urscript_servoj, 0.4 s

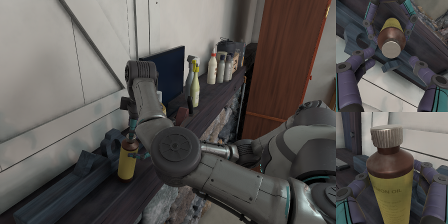R joints 38 7 139 88 -165 -15 92, 476 50 136, 76 64 11, 61 -76 22, 43, tips 0 -28 96, 8 26 97, -8 26 97. L joints 96 9 118 56 70 103 165, 459 60 206, 27 -8 -96, -49 84 -20, 40, tips 0 26 96, 8 -25 97, -8 -25 96. Torso joints 747. Camera 120 489 509, 43 -80 -42, -88 -47 1
servoj([0.6582, 0.1308, 2.4188, 1.5273, -2.8783, -0.2593, 1.6090]) # right
rq_move(125) # right
set_thumb([0.000, -0.028, 0.096]) # right
set_index([0.008, 0.026, 0.097]) # right
set_middle([-0.008, 0.026, 0.097]) # right
servoj([1.6762, 0.1526, 2.0655, 0.9799, 1.2178, 1.8029, 2.8724]) # left
rq_move(132) # left
set_thumb([0.000, 0.026, 0.096]) # left
set_index([0.008, -0.025, 0.097]) # left
set_middle([-0.008, -0.025, 0.096]) # left
set_torso([0.747])

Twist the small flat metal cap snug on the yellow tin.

servoj([0.6593, 0.1318, 2.4165, 1.5212, -2.8786, -0.2567, 1.6074]) # right
rq_move(170) # right
set_thumb([0.000, 0.004, 0.083]) # right
set_index([0.008, -0.001, 0.088]) # right
set_middle([-0.008, -0.002, 0.088]) # right
servoj([1.6516, 0.1470, 2.0528, 0.9726, 1.2062, 1.7732, 2.8683]) # left
rq_move(141) # left
set_thumb([0.000, 0.024, 0.096]) # left
set_index([0.008, -0.023, 0.097]) # left
set_middle([-0.008, -0.023, 0.096]) # left
